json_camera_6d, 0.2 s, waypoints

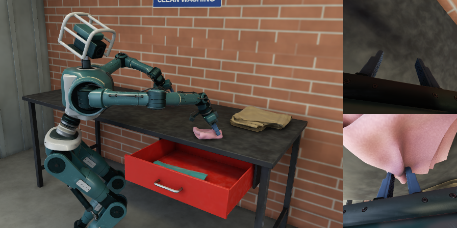R 242 95 1605, 46 82 35, -20 -29 94, 25. L -22 -123 2023, 37 63 69, 93 -18 -33, 70. Base. Camera 1377, 3 -96 -29
{"right": {"position": [0.242, 0.095, 1.605], "rotation": [-0.866, 0.499, -0.028, -0.196, -0.288, 0.937], "gripper": 0.025}, "left": {"position": [-0.022, -0.123, 2.023], "rotation": [0.083, -0.758, 0.647, 0.926, -0.182, -0.332], "gripper": 0.070}, "base": [0.000, 0.000, 0.000]}

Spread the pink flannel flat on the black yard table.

{"right": {"position": [0.241, 0.095, 1.610], "rotation": [-0.865, 0.501, -0.027, -0.196, -0.287, 0.938], "gripper": 0.045}, "left": {"position": [-0.022, -0.123, 2.023], "rotation": [0.083, -0.758, 0.647, 0.926, -0.182, -0.332], "gripper": 0.070}, "base": [0.000, 0.000, 0.000]}
